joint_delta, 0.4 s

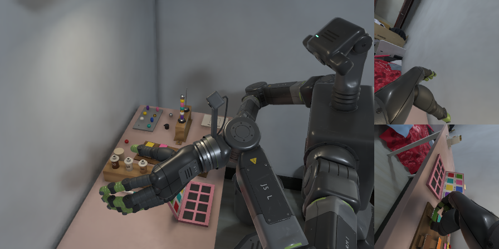R joints 67 29 -80 127 26 -67 0, 427 26 22, 60 -6 -80, 10 100 0, 13, tips 15 27 124, 15 67 125, 6 44 72, -10 40 63, -21 39 57. L joints 14 95 32 133 40 -97 150, 445 468 417, 96 8 -25, 8 -100 1, 96, tips 15 12 123, 21 -106 124, 4 -106 125, -13 -107 122, -28 -104 102. Torso joints 182. Base. Camera 204 805 824, 27 -75 -60, -93 -36 3

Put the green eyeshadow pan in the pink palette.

R534407503473518441518487t501513497i502488497m500500495r500500495l500501496 L499498499500498500499500 B500500500
